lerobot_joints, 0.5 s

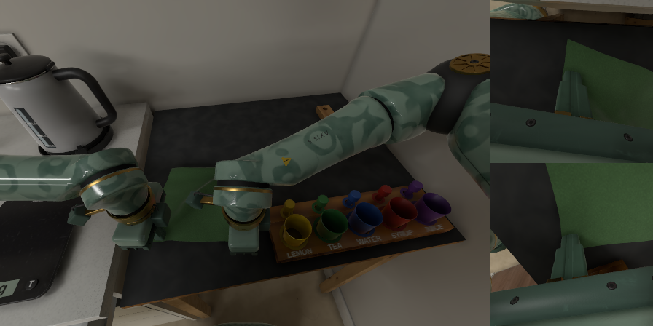R joints 102 9 -108 120 -124 88 -4, 319 1 893, 3 -1 -100, 100 0 3, 0. L joints 86 52 -95 138 -140 104 145, 326 185 893, 1 0 -100, 100 -1 1, 0. Torso joints 303. Base. Head 0 50. Camera 157 0 1334, 64 0 -77, 0 -100 0
{"right_j1.pos": 101.5, "right_j2.pos": 9.1, "right_j3.pos": -108.4, "right_j4.pos": 120.0, "right_j5.pos": -123.6, "right_j6.pos": 87.9, "right_j7.pos": -3.8, "right_grip.pos": 0, "left_j1.pos": 85.6, "left_j2.pos": 51.9, "left_j3.pos": -95.3, "left_j4.pos": 138.4, "left_j5.pos": -140.0, "left_j6.pos": 103.8, "left_j7.pos": 144.5, "left_grip.pos": 0, "t1.pos": 303.3, "forward.pos": 0.0, "left.pos": 0.0, "turn_left.pos": 0.0, "pan.pos": 0.1, "tilt.pos": 50.0}

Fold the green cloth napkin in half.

{"right_j1.pos": 101.0, "right_j2.pos": 8.3, "right_j3.pos": -108.6, "right_j4.pos": 121.7, "right_j5.pos": -124.5, "right_j6.pos": 88.3, "right_j7.pos": -1.4, "right_grip.pos": 0, "left_j1.pos": 84.7, "left_j2.pos": 52.4, "left_j3.pos": -95.9, "left_j4.pos": 141.0, "left_j5.pos": -141.2, "left_j6.pos": 104.5, "left_j7.pos": 146.4, "left_grip.pos": 0, "t1.pos": 303.0, "forward.pos": -0.1, "left.pos": 0.0, "turn_left.pos": 0.0, "pan.pos": 0.2, "tilt.pos": 50.1}
